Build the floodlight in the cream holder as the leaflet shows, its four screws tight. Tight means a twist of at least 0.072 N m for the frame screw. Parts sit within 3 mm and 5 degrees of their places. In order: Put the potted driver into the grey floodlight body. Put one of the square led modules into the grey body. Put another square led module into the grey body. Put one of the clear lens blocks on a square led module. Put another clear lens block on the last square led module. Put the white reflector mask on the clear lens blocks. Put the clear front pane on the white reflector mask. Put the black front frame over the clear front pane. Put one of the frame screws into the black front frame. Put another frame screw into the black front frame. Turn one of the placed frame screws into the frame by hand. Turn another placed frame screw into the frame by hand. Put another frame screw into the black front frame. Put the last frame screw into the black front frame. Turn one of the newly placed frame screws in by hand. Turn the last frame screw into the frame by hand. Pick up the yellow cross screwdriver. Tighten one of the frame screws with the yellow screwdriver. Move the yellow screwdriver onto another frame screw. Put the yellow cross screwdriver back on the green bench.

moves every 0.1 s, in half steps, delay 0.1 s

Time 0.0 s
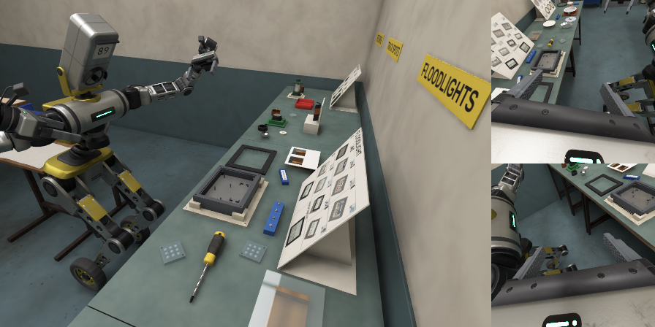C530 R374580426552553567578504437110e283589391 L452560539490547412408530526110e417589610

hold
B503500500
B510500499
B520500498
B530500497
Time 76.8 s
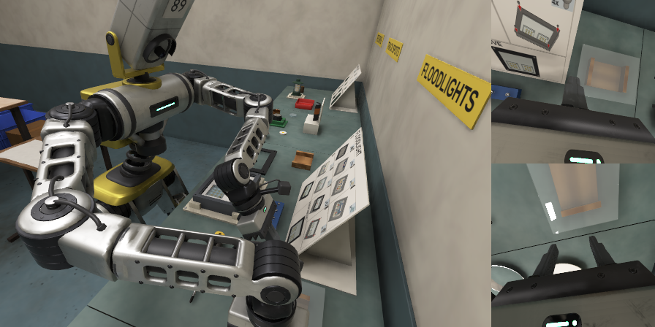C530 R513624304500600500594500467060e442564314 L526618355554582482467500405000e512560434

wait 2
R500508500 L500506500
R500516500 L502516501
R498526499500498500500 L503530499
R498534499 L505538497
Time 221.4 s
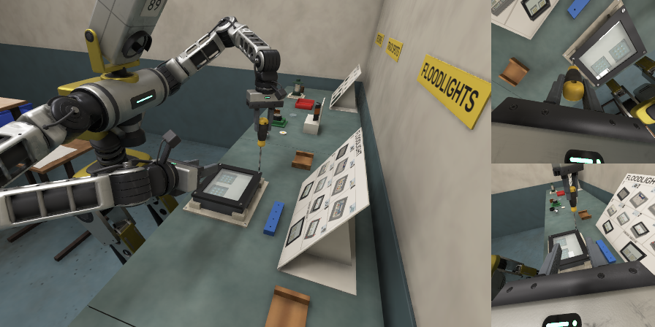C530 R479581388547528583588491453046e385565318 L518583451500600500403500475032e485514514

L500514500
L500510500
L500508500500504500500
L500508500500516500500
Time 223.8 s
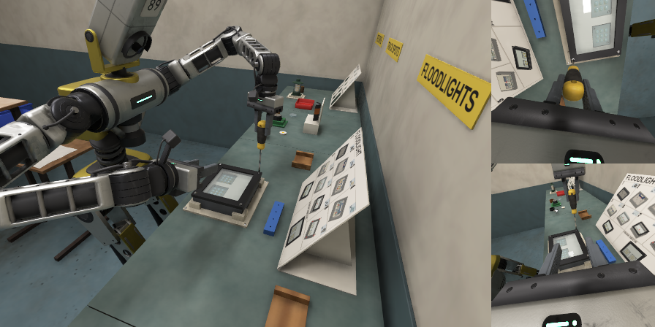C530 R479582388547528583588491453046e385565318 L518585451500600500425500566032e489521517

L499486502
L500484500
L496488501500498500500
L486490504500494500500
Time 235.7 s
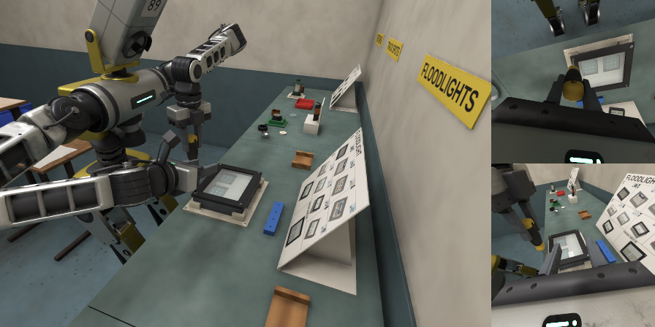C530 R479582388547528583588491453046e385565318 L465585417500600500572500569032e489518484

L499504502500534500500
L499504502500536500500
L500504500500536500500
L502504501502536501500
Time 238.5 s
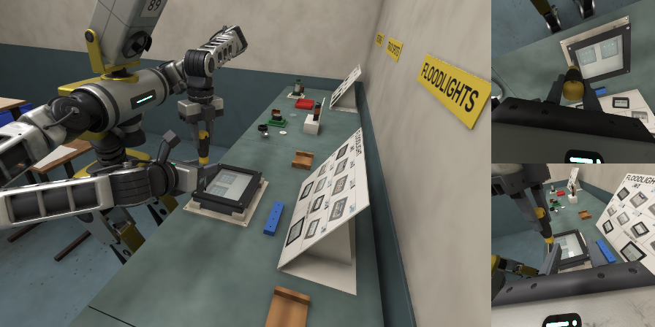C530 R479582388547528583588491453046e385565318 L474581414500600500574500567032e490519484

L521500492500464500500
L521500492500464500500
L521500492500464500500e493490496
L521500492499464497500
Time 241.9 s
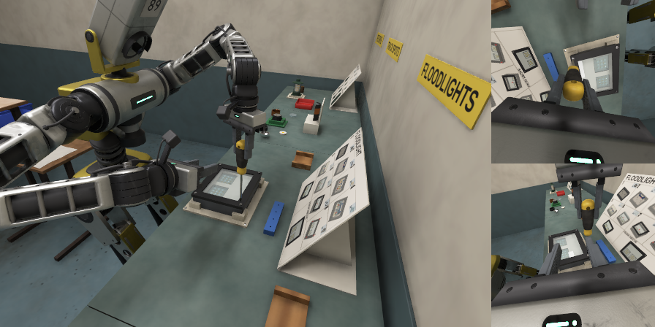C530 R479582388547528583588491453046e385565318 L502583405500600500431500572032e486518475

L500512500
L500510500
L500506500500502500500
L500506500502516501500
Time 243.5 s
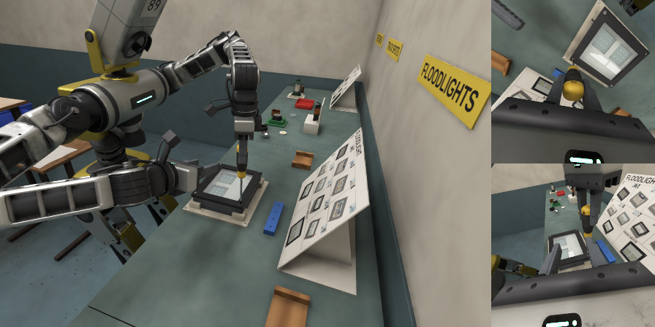C530 R479582388547528583588491453046e385565318 L502585405500600500500500600032e489523475

L500504500502538501500
L499504502500524500500
hold
L500504500
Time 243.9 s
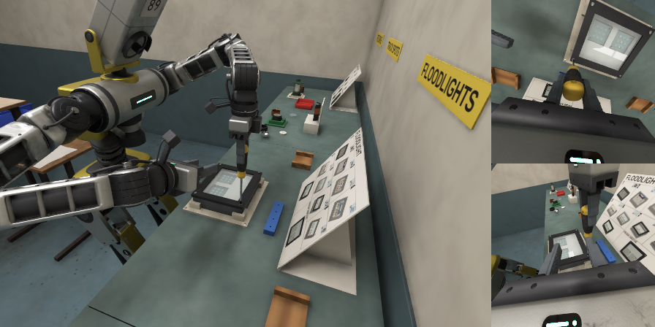C530 R479582388547528583588491453046e385565318 L502585405500600500523500597032e490525476

hold
hold
L500502500500496500500
L500500500500492500500
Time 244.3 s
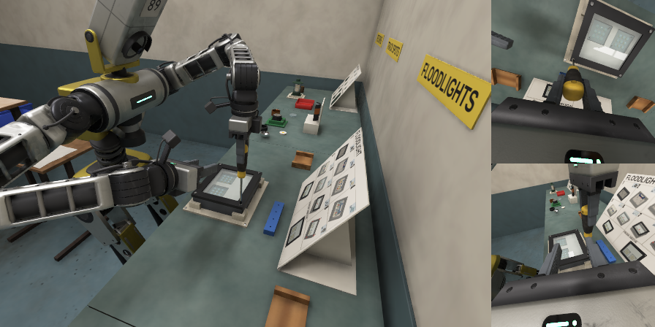C530 R479582388547528583588491453046e385565318 L502585405500600500523500597032e490525476

L500496500500494500500
L500490500
L500486500
L500486500
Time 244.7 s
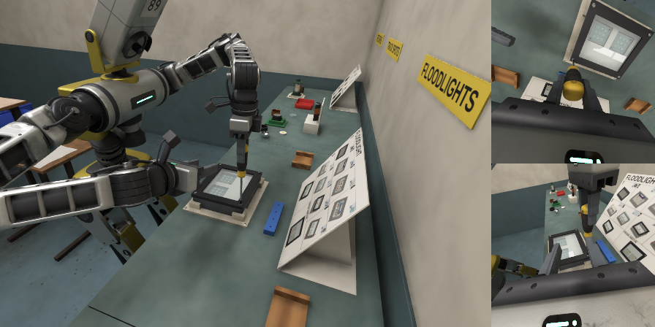C530 R479582388547528583588491453046e385565318 L502585405500600500519500598032e490524476

L499488502499498502500
L499490504499494502500
L498490508494488504500
L496490511492484506500
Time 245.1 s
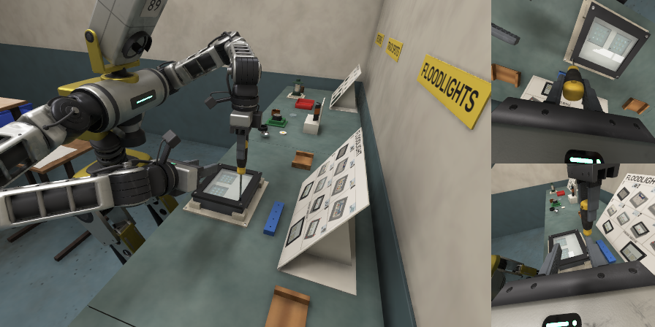C530 R479582388547528583588491453046e385565318 L501582405499600499516501599032e490523478

L495494515489478509500
L493498517488474511500
L492500518487472513500e507496544
L492500518487470513500
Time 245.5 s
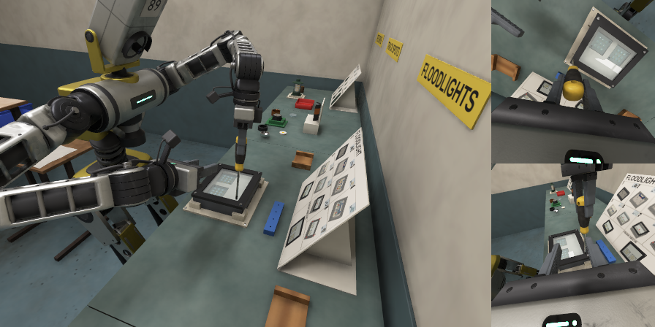C530 R479582388547528583588491453046e385565318 L500581409493599490498510599032e492522487

L492498518486470512500
L492498518486472512500
L494498519486472512500
L494500519487470513500
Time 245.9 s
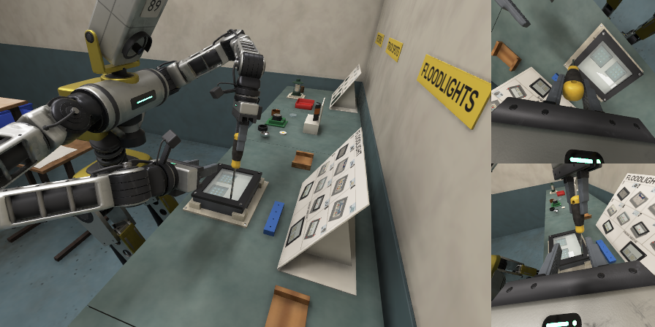C530 R479582388547528583588491453046e385565318 L498581413488596476475520595032e493523498

L494500519487472515500
L492498518489474515500
L491498520490474518500
L494498519489474520500
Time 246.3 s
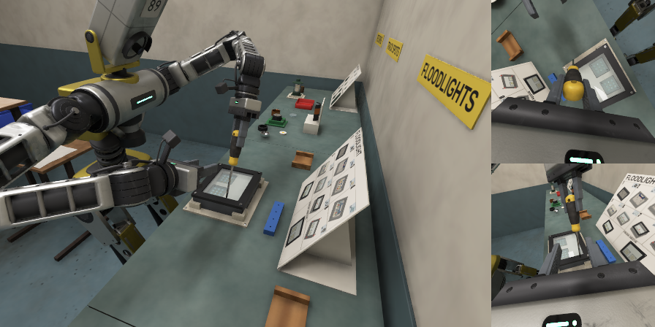C530 R479582388547528583588491453046e385565318 L497581416484593466455524586032e493524506

R503500509 L494500519489474522500
R506500521 L491500520491476522500e495508542
R511500539 L491498520491476522500e492508544
R516498555e540530500 L494496519491474522500
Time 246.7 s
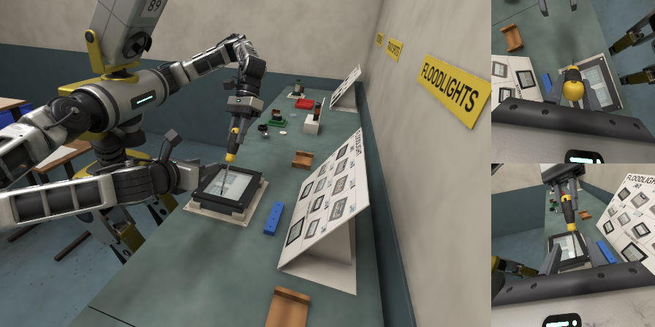C530 R480582391547528583588491453046e388568318 L495580421477585453433521571032e492527519

R521498572e558532502 L494498519491474522500
R522498581 L494496519489476520500
R520498576 L494498517490480518500
R518498562 L495498515493482517500
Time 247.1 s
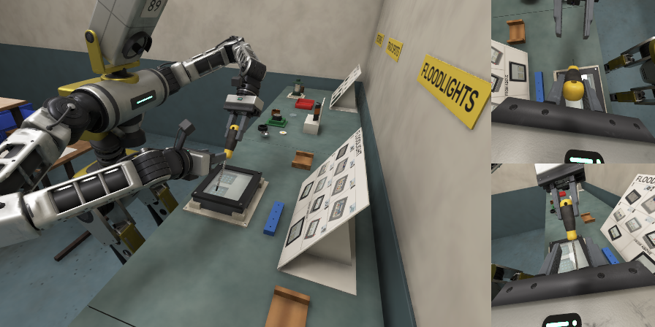C530 R484581406547528584588491453046e399574319 L494580425474578443419515557032e491530526

R514500542 L497498510496486513500
R507500525 L498498506498492508500
R503500511
L499500502
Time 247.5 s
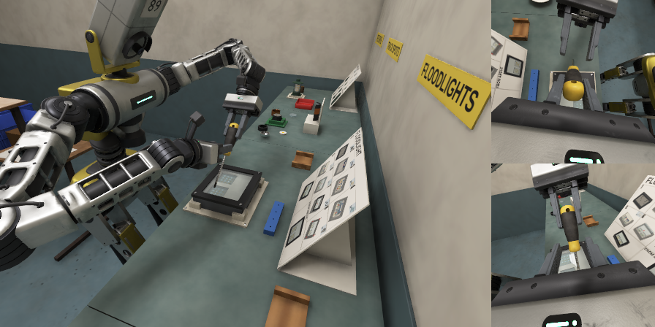C530 R487581416547528584588491453046e409576321 L493579427473573437413509548032e489533531

hold
R498500499
L500500500498498499500
hold
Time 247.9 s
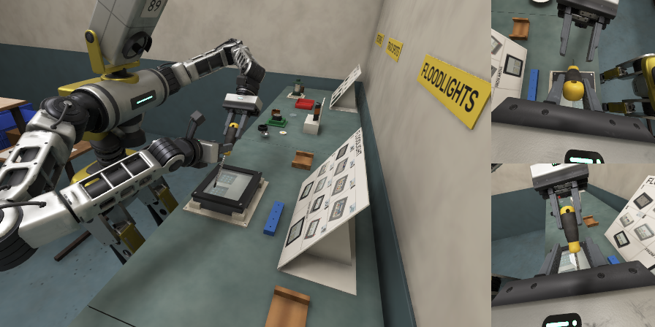C530 R487581416547528583588491453046e410576321 L493580428473573437412509548032e489533531

L500500500500500500500
hold
R501500503
R504502508
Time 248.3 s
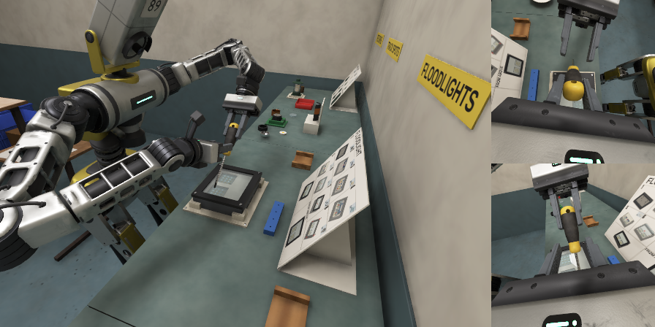C530 R487581416547528583588491453046e410576321 L493580428474573437412509547032e489533532

R508506515
R515510524
R520510530
R518510529
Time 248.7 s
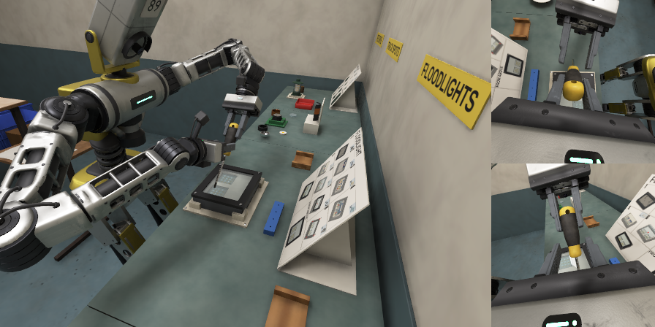C530 R490583421547528584588491453046e414578322 L493580428474573437412509547032e489533532

R514508523
R510506516
R505504510
R503502505
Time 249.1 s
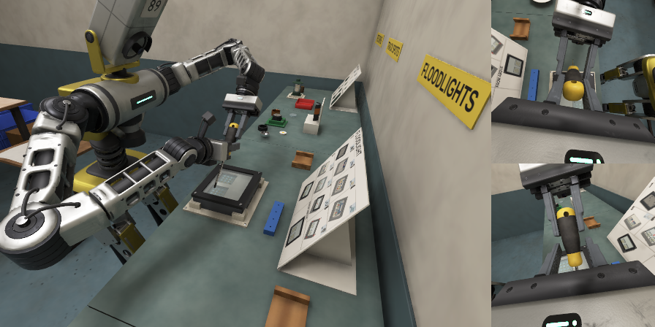C530 R492584425547528583588491453046e420580325 L493580428474573437412509547032e489533532

hold
hold
R500500500500500500460
R500500500500500500460
R500500500500500500460
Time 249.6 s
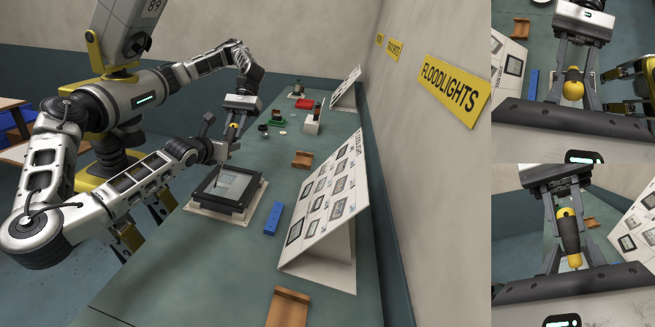C530 R492584426547528583588491453041e421581325 L493580428474573437412509547032e489533532

hold
hold
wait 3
L498500499500500500518
hold
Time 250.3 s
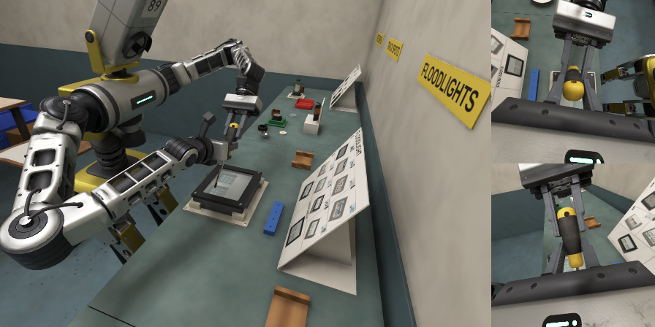C530 R492584426547528584588491453031e421581325 L493580427474573437412509547035e489533532

hold
hold
L503494505
L506484514
L510474522
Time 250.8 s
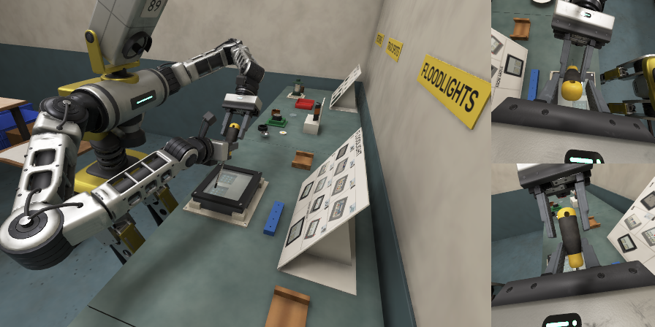C530 R493584426547528583588491453031e420581325 L493579428474573437412509547050e489533532

L514464530
L512466529
L508480520
R499504496 L506484514
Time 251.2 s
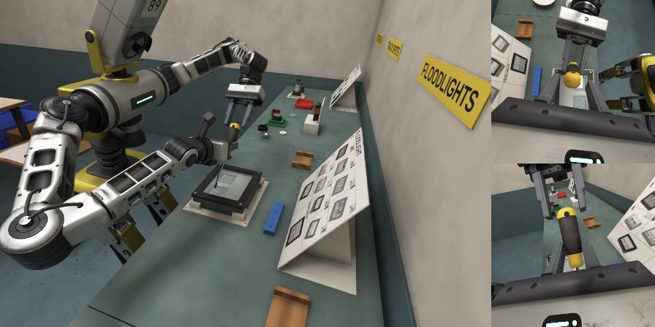C530 R492584426547528583588491453031e420581325 L496572434474573437412509547050e485532537

R499512485495498503500 L509474524
R495524469487496506500 L513462538
R493540451482496509500 L516456549
R492554434477494512500 L517454552e477494526
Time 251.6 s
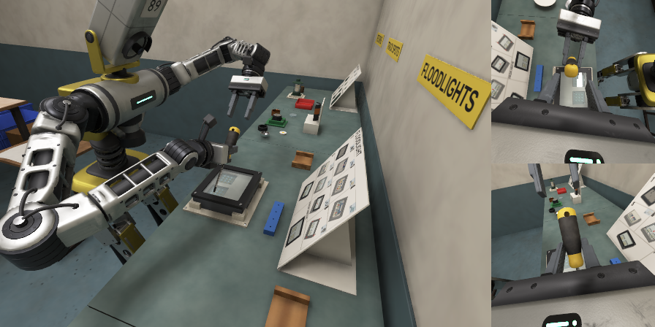C530 R492587422545533583589491455031e418580324 L498567439474573437412509547050e483532540

R490562421472492514500 L514456549
R487566416470492516500 L511466539
R488568414470492516500 L508476526
R488568414470492516500 L504488514
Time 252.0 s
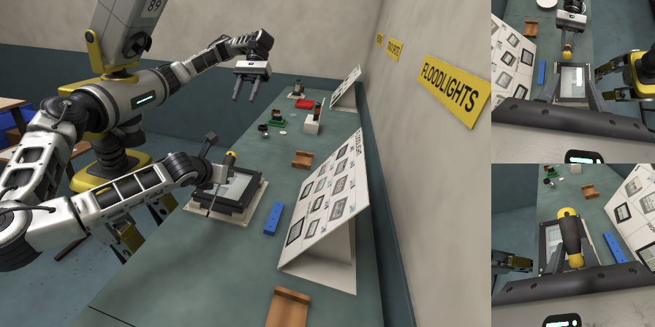C530 R490601406537553576592491461031e411577321 L501557450474573437412509547050e479532545

R487566416472492516500e491484495 L501496504
R487564416472492516500 L500500500
R488566414469492517500
R488566420472492516500
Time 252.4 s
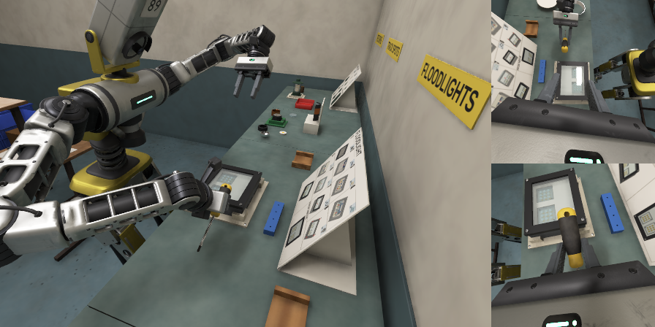C530 R487615387525572565595495469031e408574320 L501556452474573437412509547050e478532546

R491562430475494513500
R492556447480496510500
R494550467487496506500
R497544482
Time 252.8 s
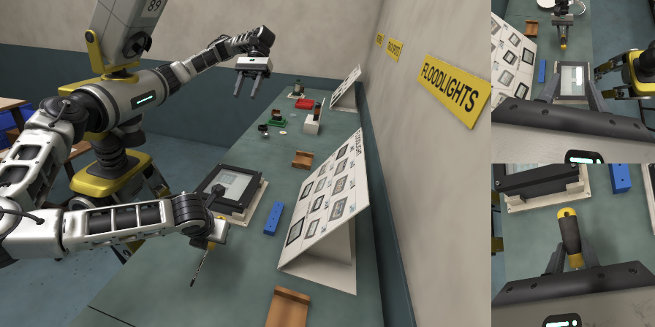C530 R485630370513585550597500475031e409575321 L501556452474573437412509547050e478532546

R500538494497500501500
R500528500
R500518500
R500508500
